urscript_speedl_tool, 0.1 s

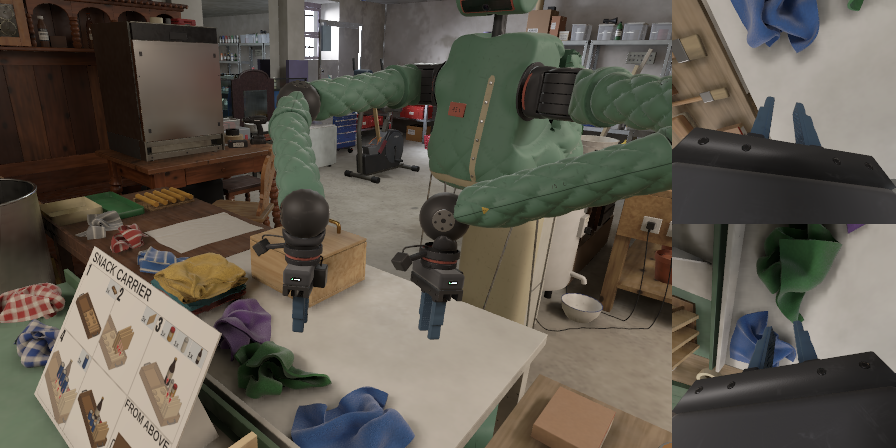R -57 464 728, -4 100 -8, 12 9 99, 27. L 182 462 708, -7 98 -16, -26 14 96, 27. Camera 616, 1 35 94, 100 -2 0

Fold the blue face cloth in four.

speedl(in_tool([-0.019, -0.049, 0.046, 0.10, 0.08, 0.19]), a=5) # right
rq_move(193) # right
speedl(in_tool([0.043, 0.024, 0.043, 0.11, 0.16, 0.61]), a=5) # left
rq_move(192) # left
